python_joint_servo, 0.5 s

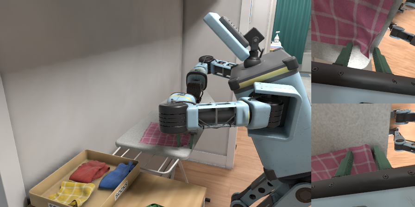R joints 124 36 -108 127 -93 75 -1, 374 -125 895, 1 0 -100, -100 -3 -1, 48. L joints 118 34 -102 127 84 -80 6, 369 107 893, 2 0 -100, -100 -4 -2, 48. Torso joints 418. Base. Camera 179 1155 1466, 29 -90 -33, -95 -30 -1
right.servo_j([2.161, 0.622, -1.891, 2.217, -1.626, 1.309, -0.014])
right.gripper.move(0.048)
left.servo_j([2.051, 0.585, -1.776, 2.216, 1.460, -1.401, 0.108])
left.gripper.move(0.048)
torso.move(0.418)
base.move(0.000, 0.000, 0.000)

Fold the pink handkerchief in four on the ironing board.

right.servo_j([2.151, 0.620, -1.897, 2.214, -1.640, 1.304, -0.013])
left.servo_j([2.045, 0.584, -1.780, 2.213, 1.453, -1.399, 0.107])
